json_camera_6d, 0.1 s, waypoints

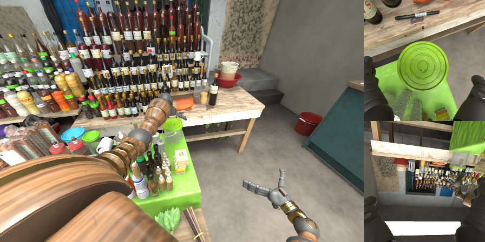R 404 273 705, -26 -55 80, -95 31 -10, 126, tips 0 -103 125, 23 101 129, 0 101 129, -23 101 129. L -70 -21 1012, 11 46 88, 97 14 -19, 126, tips 0 101 125, 23 -101 130, 0 -101 130, -23 -101 130. Camera 804, 0 -79 -61
{"right": {"position": [0.404, 0.273, 0.705], "rotation": [0.189, 0.781, 0.596, -0.947, 0.306, -0.100], "gripper": 0.126, "thumb": [0.000, -0.103, 0.125], "index": [0.023, 0.101, 0.129], "middle": [0.000, 0.101, 0.129], "ring": [-0.023, 0.101, 0.129]}, "left": {"position": [-0.070, -0.021, 1.012], "rotation": [0.213, -0.879, 0.427, 0.971, 0.144, -0.190], "gripper": 0.126, "thumb": [0.000, 0.101, 0.125], "index": [0.023, -0.101, 0.130], "middle": [0.000, -0.101, 0.130], "ring": [-0.023, -0.101, 0.130]}}

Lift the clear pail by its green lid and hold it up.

{"right": {"position": [0.404, 0.274, 0.706], "rotation": [0.195, 0.779, 0.596, -0.944, 0.314, -0.100], "gripper": 0.126, "thumb": [0.000, -0.102, 0.125], "index": [0.023, 0.101, 0.129], "middle": [0.000, 0.101, 0.129], "ring": [-0.023, 0.101, 0.129]}, "left": {"position": [-0.071, -0.020, 1.014], "rotation": [0.221, -0.879, 0.422, 0.970, 0.153, -0.190], "gripper": 0.126, "thumb": [0.000, 0.102, 0.125], "index": [0.023, -0.102, 0.128], "middle": [0.000, -0.102, 0.128], "ring": [-0.023, -0.102, 0.128]}}
